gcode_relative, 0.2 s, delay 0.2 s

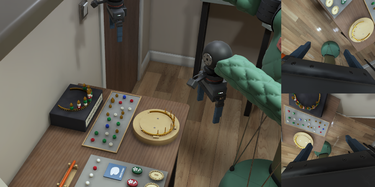R 776 -350 1134, 0 0 -100, 0 -100 0, 110. L 607 205 1121, 0 0 -100, 0 -100 0, 110. Base. Camera 1145 1067 1948, -26 -74 -62, -95 31 3

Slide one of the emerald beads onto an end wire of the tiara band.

T1 G91 G1 X1.8 Y7.2 Z-9.8 A0.1 B0.0 C-0.5 S70.0
T2 G91 G1 X0.6 Y0.0 Z-0.3
